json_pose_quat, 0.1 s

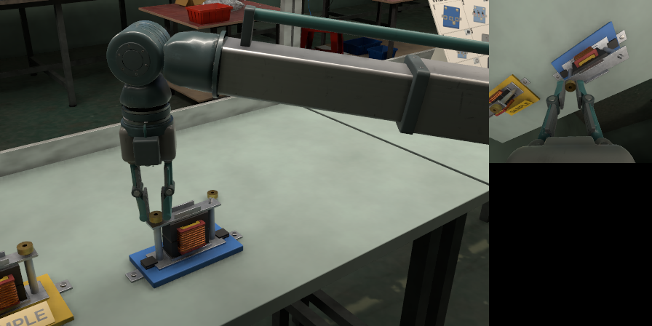R 918 -94 904, 0 0 -100, -100 -8 0, 19. Base. Camera 789 571 1303, 0 -90 -44, -100 0 0
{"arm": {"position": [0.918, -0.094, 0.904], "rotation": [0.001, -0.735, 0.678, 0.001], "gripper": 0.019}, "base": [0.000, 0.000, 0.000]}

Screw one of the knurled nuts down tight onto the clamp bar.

{"arm": {"position": [0.919, -0.094, 0.904], "rotation": [0.001, -0.463, 0.887, 0.001], "gripper": 0.000}}
